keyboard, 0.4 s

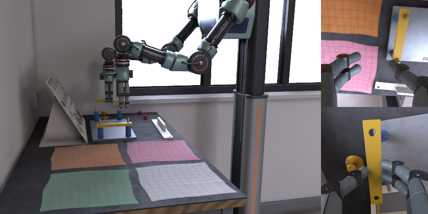R -268 303 1748, 0 100 0, 15 0 -99, 18, tips 0 -17 145, 12 18 146, -12 18 146. L -152 249 1346, -1 100 0, -25 0 97, 45, tips 0 32 145, 12 -31 147, -12 -30 146. Base. Camera 426, 0 19 98, 100 -1 0

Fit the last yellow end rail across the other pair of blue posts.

R> a5 s5 q4 x15
